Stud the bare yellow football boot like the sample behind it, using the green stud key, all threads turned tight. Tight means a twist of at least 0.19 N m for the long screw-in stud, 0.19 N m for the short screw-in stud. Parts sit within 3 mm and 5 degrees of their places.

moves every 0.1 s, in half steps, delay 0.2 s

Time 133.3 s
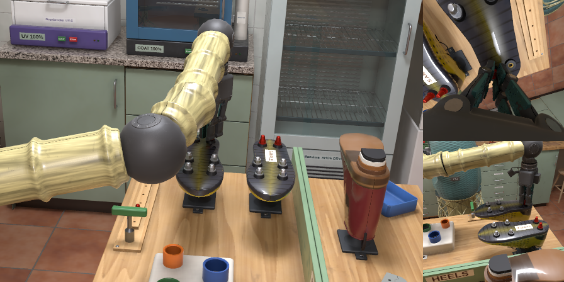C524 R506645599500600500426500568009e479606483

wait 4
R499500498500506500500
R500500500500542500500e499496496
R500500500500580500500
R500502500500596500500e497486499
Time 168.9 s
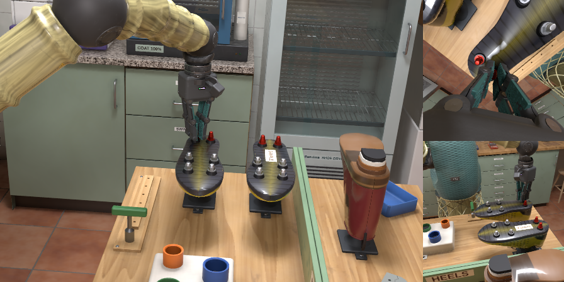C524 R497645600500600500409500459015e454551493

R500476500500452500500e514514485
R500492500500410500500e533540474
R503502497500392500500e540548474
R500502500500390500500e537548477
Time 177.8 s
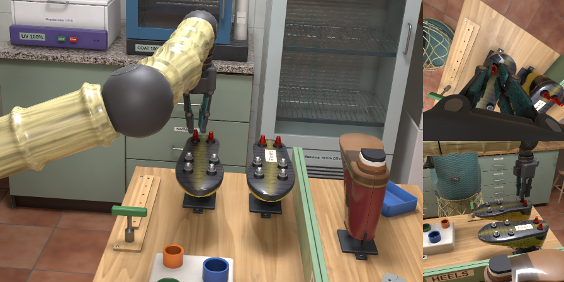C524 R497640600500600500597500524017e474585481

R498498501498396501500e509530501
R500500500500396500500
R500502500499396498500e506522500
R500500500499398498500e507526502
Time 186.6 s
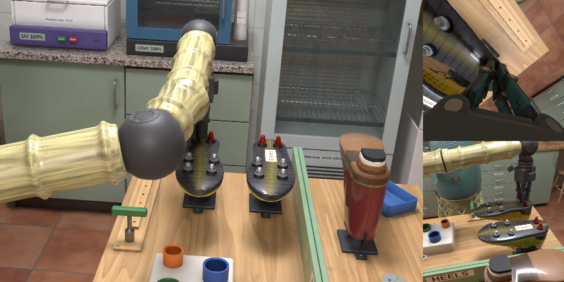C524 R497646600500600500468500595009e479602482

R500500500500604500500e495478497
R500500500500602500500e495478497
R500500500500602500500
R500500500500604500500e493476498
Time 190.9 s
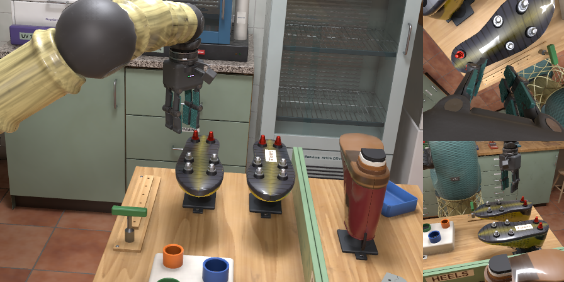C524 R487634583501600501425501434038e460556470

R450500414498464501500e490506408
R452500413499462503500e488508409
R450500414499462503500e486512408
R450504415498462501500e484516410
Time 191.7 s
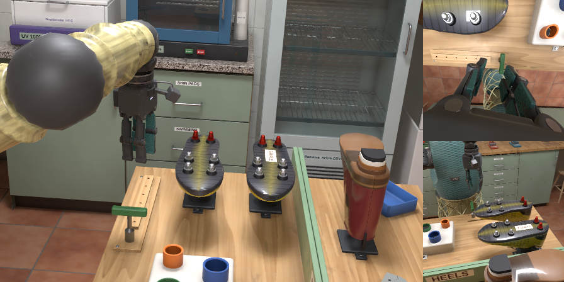C524 R466637546501600501473501404038e455560429

R496576493499478503500e525544498
R497562499498488501500e520532504
R497546499
R500530500500498500500
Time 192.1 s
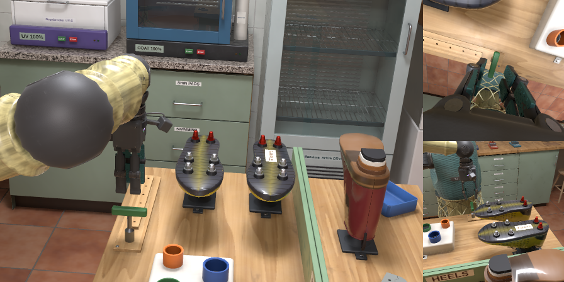C524 R463653541500600500493500400038e458569423

R501516502
hold
hold
hold
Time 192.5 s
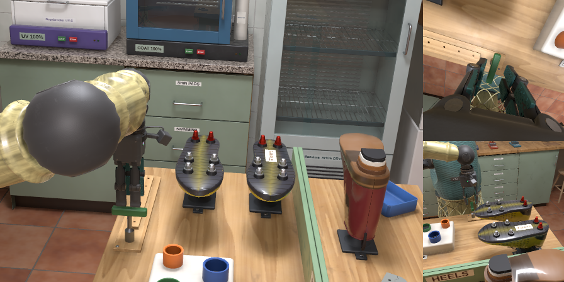C524 R463658541500600500494500400038e460572424

R500500500
R500504500
R498518501
R498534501e510518505
R499542503e515524506
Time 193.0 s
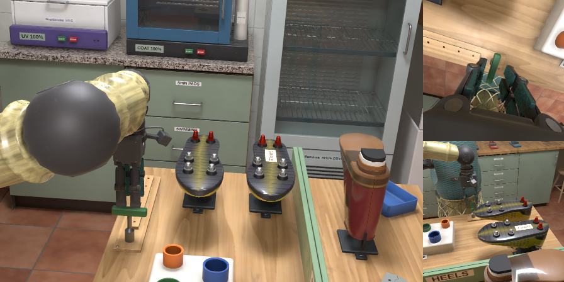C524 R463659540500600500494500400038e460572424

R498544501e513522506
R498536501e510516505
R498524501e508512504
R500512500
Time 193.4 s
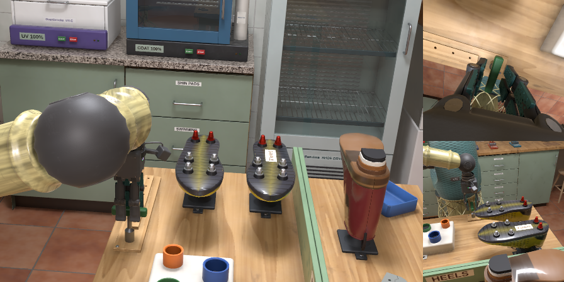C524 R463668541500600500494500400038e463577425

hold
hold
R498500501500500500462
hold
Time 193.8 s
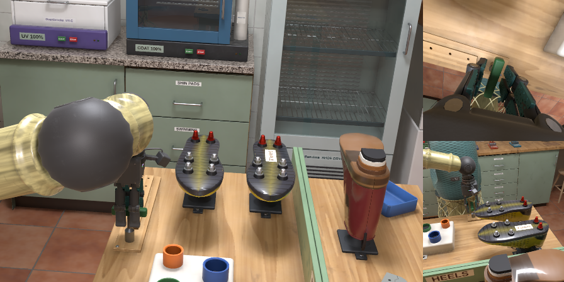C524 R463671541500600500494500400038e464578425

hold
hold
hold
hold
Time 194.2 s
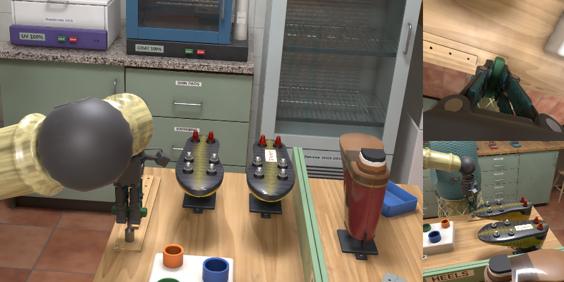C524 R463671541500600500494500400015e464578425

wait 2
R501486502
R500470500
R500454500e487480492
R500444500500494500500e487482492
R500438500500458500500e490492491
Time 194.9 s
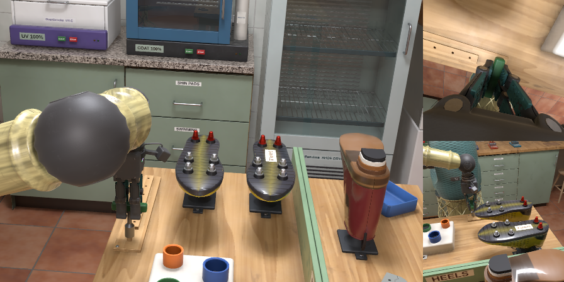C524 R463667540500600500494500400015e463576425

R501438502500420500500e497506486
R502436499497404499500e502514487
R500436500497400499500e503516491
R498436501500398500500e503516491
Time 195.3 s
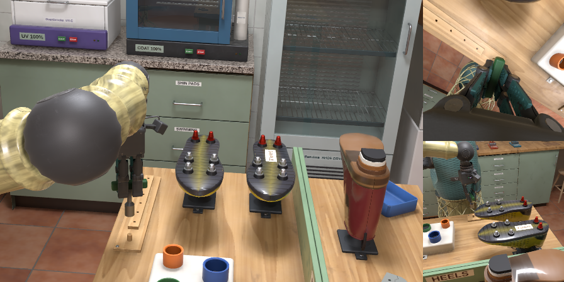C524 R463653541500600500534500406015e461575422

R500434500500398500500e504514494
R502436499497398499500e506514500
R501436502497398499500e509516503
R506438506500400500500e511518509
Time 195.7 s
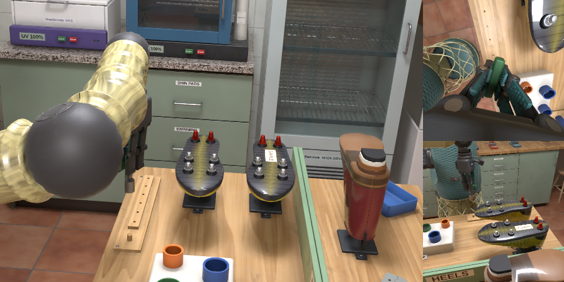C524 R463638540500600500590500457015e461578420

R516444511500400500500e516520516
R529456516497404499500e521524525
R542470524497404499500e526530533
R549484528499404498500e529540535
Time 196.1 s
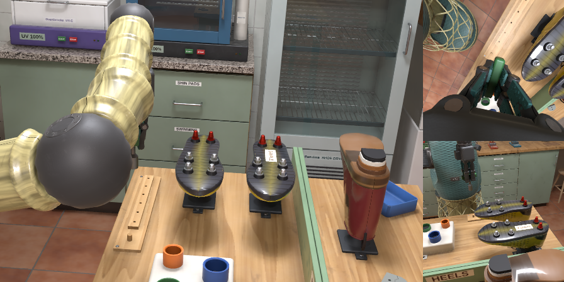C524 R465625542500600500595500532015e464582422

R552492529499404498500e529540541
R552498529499406498500e526538540
R551502531499408498500e524538538
R552502529499408498500e522536539
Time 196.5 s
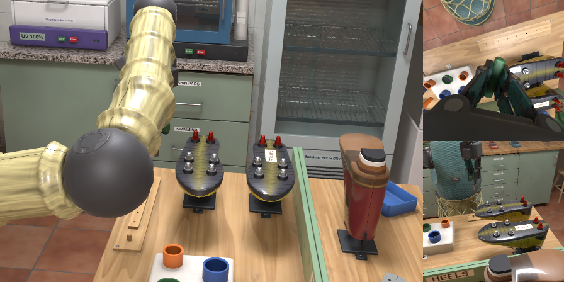C524 R476621548500600500549500587015e470590430

R550504530499408498500e520532540
R549506528499408498500e518530540
R542512526499412498500e511518526
R529526518500422500500e496480508
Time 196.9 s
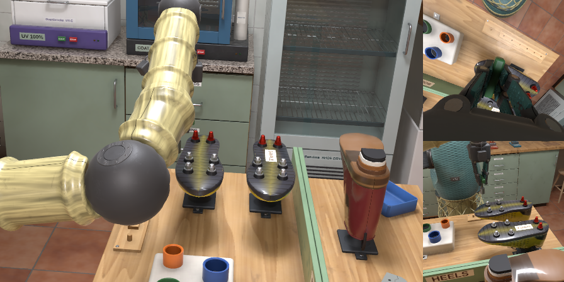C524 R488622554500600500481500598015e475598439

R513532508501440497500e487456492
R505528503501468497500e487464487
R500524500e492480490
R500522500e494484494
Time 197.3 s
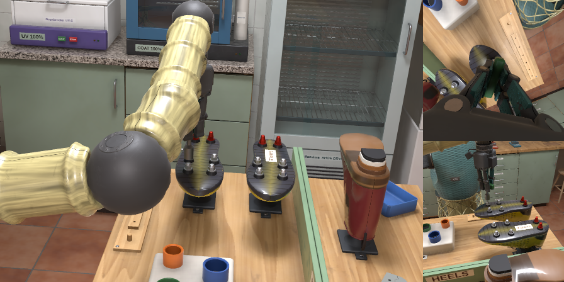C524 R493628557500600500435500576015e475596442

R498516501e496490493
R498512501e499498496
R500512500e500500500
hold
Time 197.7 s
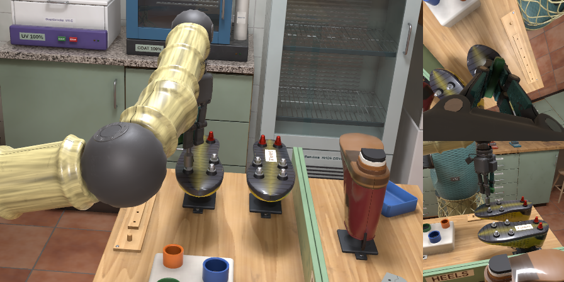C524 R493632557500600500434500575015e474592440

hold
hold
R500498500502544499500e495486497
R500498500502588499500e491472497
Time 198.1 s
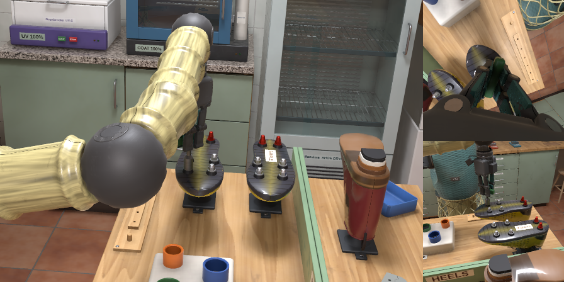C524 R493633557500600500434500575015e474592440

R500498500500604500500
R501498502500604500500e487464500
R500498500500604500500
R500498500500604500500e485464501
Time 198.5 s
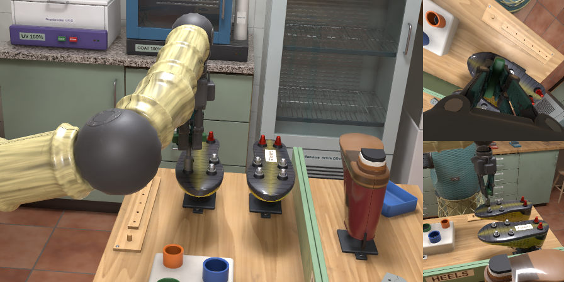C524 R493633557500600500491500600015e472587439

R500498500500606500500
R500498500500606500500e484462501
R500498500500604500500
R500498500500604500500e480456505
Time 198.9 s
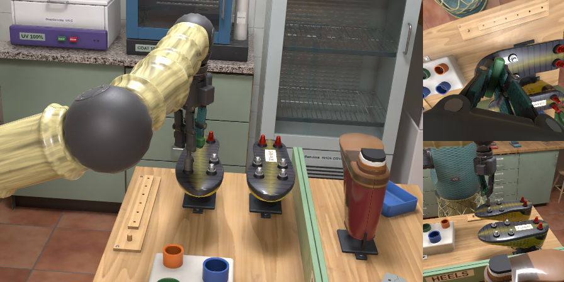C524 R493633557499600500565500576015e468579440

R500498500499604498500e481458506
R500498500499604498500
R500498500500604500500e476454510
R500498500500606500500e477456512
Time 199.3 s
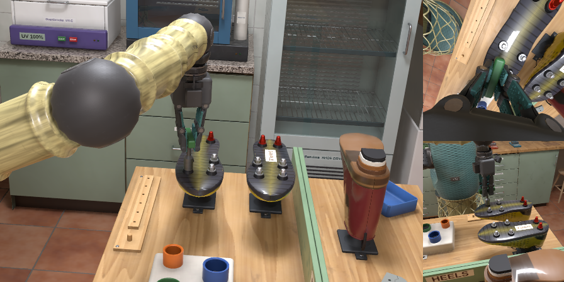C524 R493633557500600500600500507015e465570440

R501498502500606500500
R501498502500604500500e472450518
R500498500500604500500e472454518
R500498500500600500500
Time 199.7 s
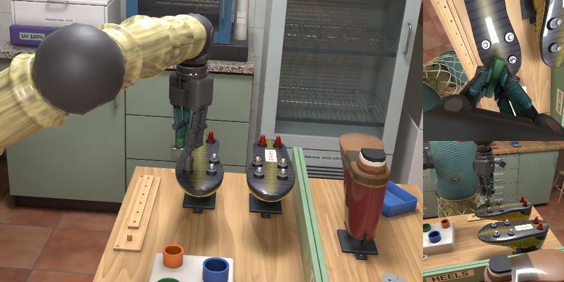C524 R493633557500600500574500433015e459560443

R500498500500584500500e474460517
R498498501499562498500
R500498500500544500500
R500498500500534500500
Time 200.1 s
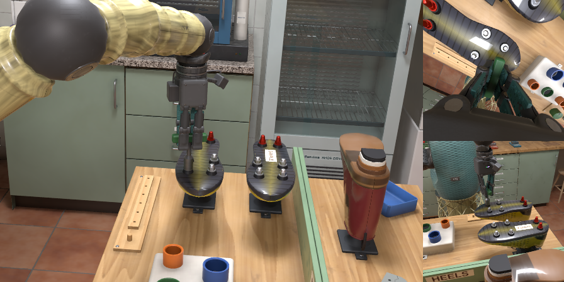C524 R493633557500600500515500401015e453550447

R500498500500530500500e492488507
R500498500500530500500
R500498500500530500500
R500498500500528500500
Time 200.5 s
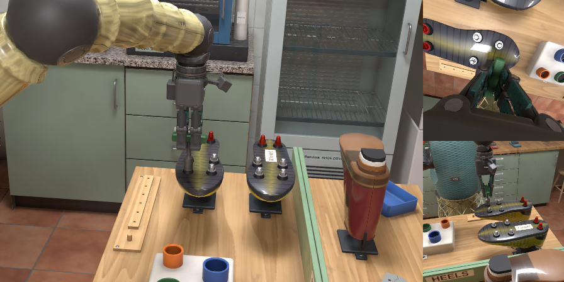C524 R493633557500600500489500401015e450546449

R500498500500522500500
R500500500500498500500
hold
hold
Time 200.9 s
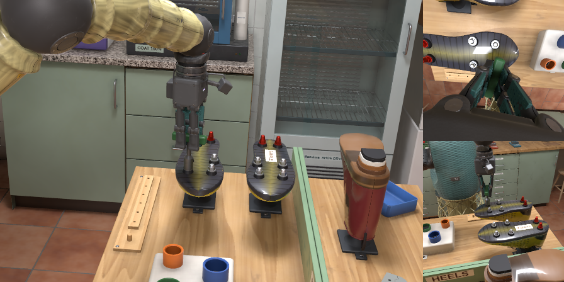C524 R493633557500600500473500404015e448543451

hold
hold
R500488500
R500478500500492500500
R500474500499456498500e511516484
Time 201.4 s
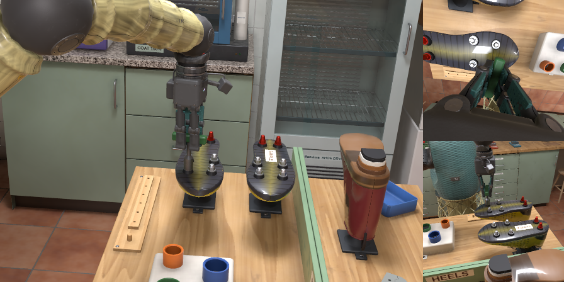C524 R493633557500600500476500403015e448543451

R500476500499420498500e528536476
R501482502498402501500e533546478
R500488506498398501500e533548485
R498492513498398501500e533548491
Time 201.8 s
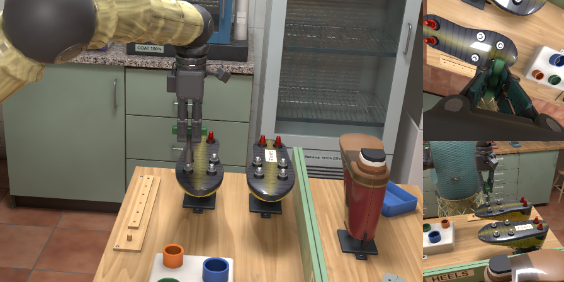C524 R493628557501600500508500400015e450546448

R499496515500398500500e535546497
R501500515499398498500e534546499
R499500515499398498500e530548502
R499500515498398501500e529548505
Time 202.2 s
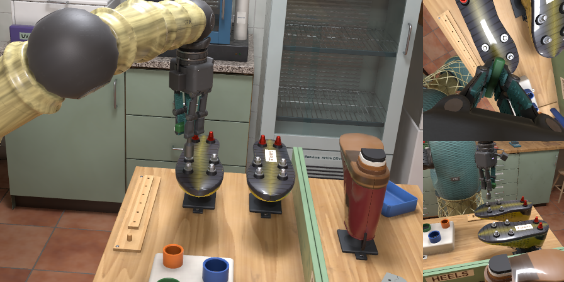C524 R493626559500600500576500435015e458557445

R499500515498396501500e528544507
R499500517500398500500e526542508
R499500517500398500500e524542509
R501500515499398498500e522542509
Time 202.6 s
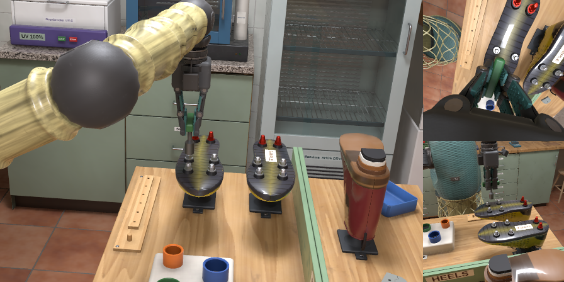C524 R493626563500600500600500509015e464567446

R501502515499398498500e521540512
R499500515498398501500e520538514
R499500515498398501500e518536515
R499500517500396500500e517538513
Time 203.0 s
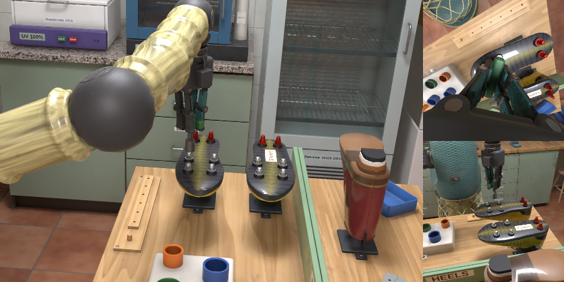C524 R493627566501600500564500576015e469576448

R499500515500398500500e516536516
R498504513499398498500e515534514
R500508513499398498500e515536512
R500514506498398501500e514538510
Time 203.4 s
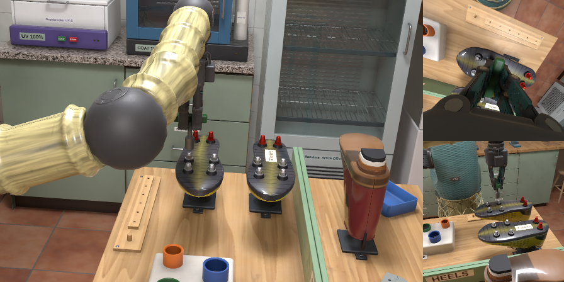C524 R493626569500600500491500600015e473584452

R499520503498406501500e512540504
R500522500500442500500
R498518501500480500500
R500514500
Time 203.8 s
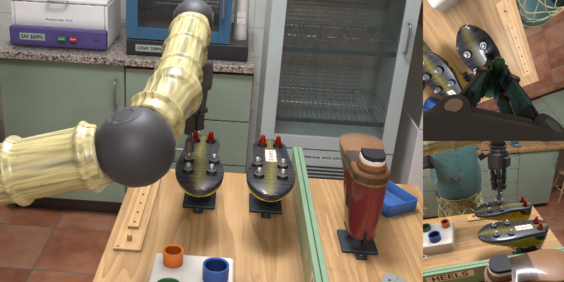C524 R493629571500600500425500567015e476593454

R500512500
hold
hold
hold
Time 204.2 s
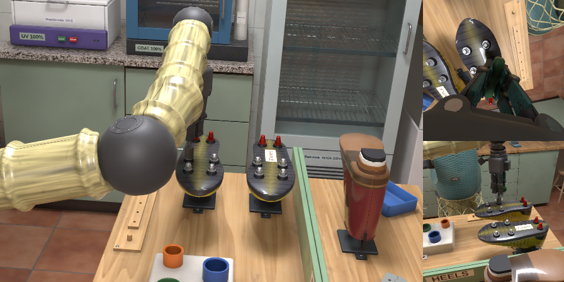C524 R493633571500600500420500560015e477595453

R500500500500544500500e497490499
R500500500502588499500e494480496
R500500500502604499500
R501500502500604500500e489464499
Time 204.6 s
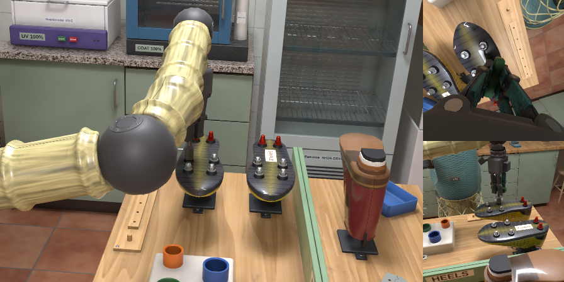C524 R493633571500600500436500577015e477594453

R501500502500604500500e490468501
R500500500499604498500e487466500
R500500500501604497500
R500500500500606500500e485462501
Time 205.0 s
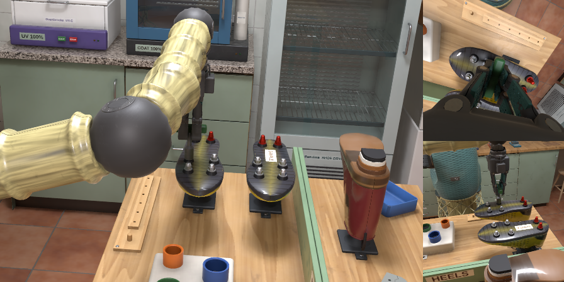C524 R493633571500600500510500600015e474587453

R500500500500606500500e487464504
R500500500500604500500e484462503
R498498501500604500500e482460504
R498498501500602500500
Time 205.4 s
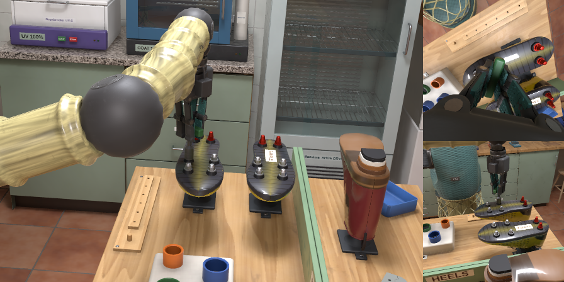C524 R493633571500600500578500562015e471579453

R500498500500604500500e479456507
R500498500500604500500e482460508
R500498500500604500500
R498498501500604500500e475452513
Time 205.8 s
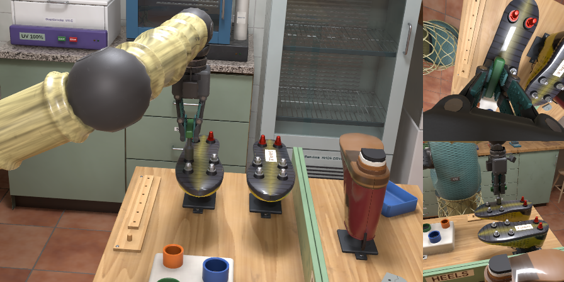C524 R493633571500600500599500488015e467570453

R498498501500604500500e475458513
R500498500500600500500
R500498500500584500500e477462514
R500498500500562500500
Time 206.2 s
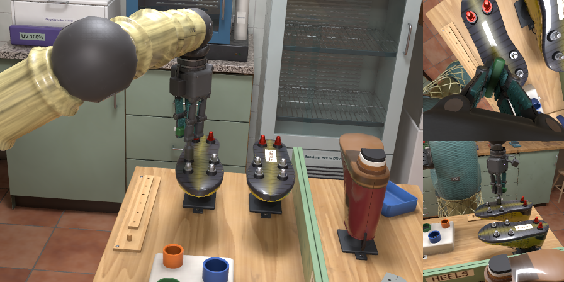C524 R493633571500600500561500420015e462560456

R500498500500546500500
R500498500500534500500
R498498501500530500500e491488505
R500498500500530500500
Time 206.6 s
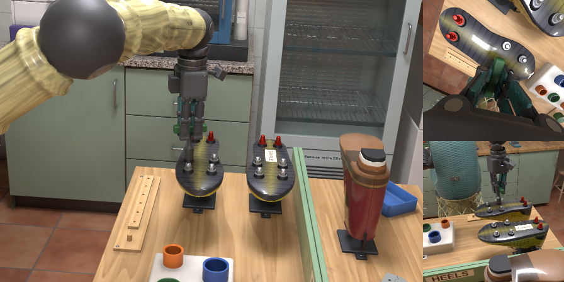C524 R493633571500600500520500402015e457553458

R500498500500530500500
R498498501500528500500
R498498501500522500500
R500500500500500500500
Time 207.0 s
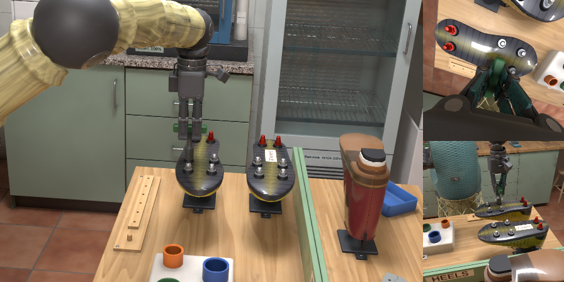C524 R493633571500600500498500400015e455550460

hold
hold
hold
hold
